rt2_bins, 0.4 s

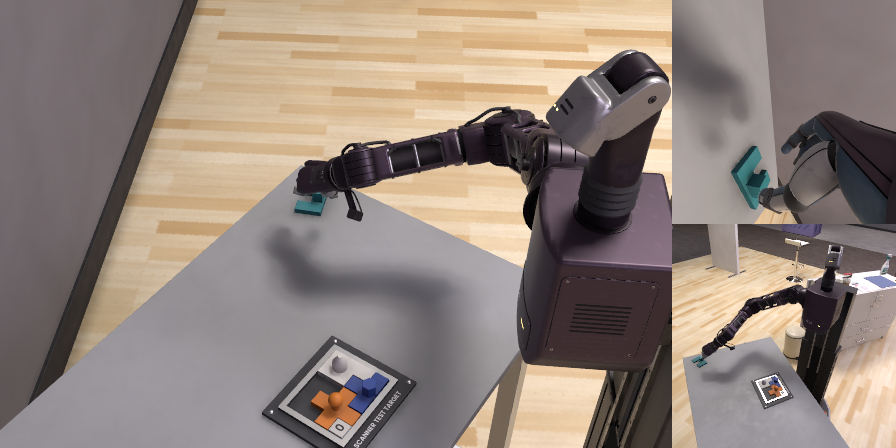R 462 -498 82, -2 -56 -83, 100 -3 0, 28, tips 13 11 104, 13 68 105, 6 36 62, -8 34 55, -18 33 50. Base. Camera 280 821 1282, 8 -72 -69, -99 -10 -1

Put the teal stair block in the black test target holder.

0 132 110 123 128 129 117 165 128 128 128 128 128 128 128 128 128 128 128 128 128 128 128 128 128 128
